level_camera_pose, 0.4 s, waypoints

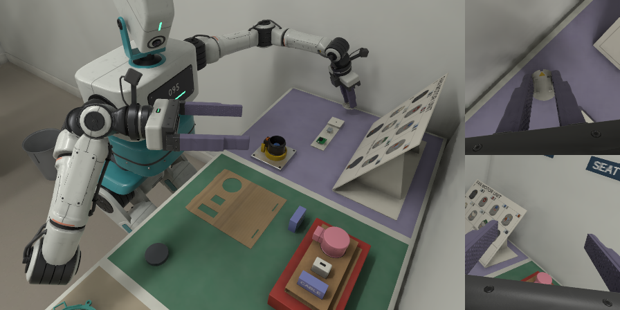R 15 364 482, 100 7 5, 6 -19 -98, 128. L 468 676 1048, 44 89 14, 31 0 -95, 28. Base. Camera 1531, 0 68 74, 100 -1 0
R504591371600507505506481402128 L617669512544589514531500405028 B500500500

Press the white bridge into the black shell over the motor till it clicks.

L608649505545589510521500402020
